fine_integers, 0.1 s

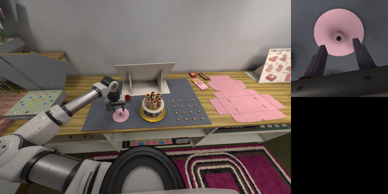R 626 153 75, 0 0 -100, -9 100 0, 48. Base. Head -3 48. Camera 249 -4 614, 67 -3 -74, -5 -100 0
62628,15309,7535,-1471,31364,-39,4814,0,0,0,-523,8384

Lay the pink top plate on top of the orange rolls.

62699,15289,7243,-1489,31379,-30,4814,-5,-2,-1,-529,8386
